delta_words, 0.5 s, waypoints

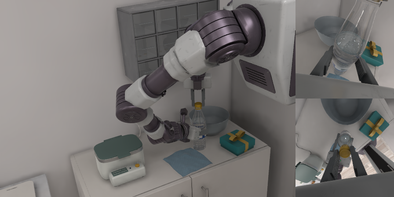R 157 599 1184, 0 100 0, 99 0 -16, 30. L 164 720 1191, 61 40 68, 74 0 -67, 56. Camera 1607, -4 42 91, 100 10 0

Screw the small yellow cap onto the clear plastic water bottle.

R right 1 down 3 cw 50 close 30 L up 1 tipaway 1 close 4
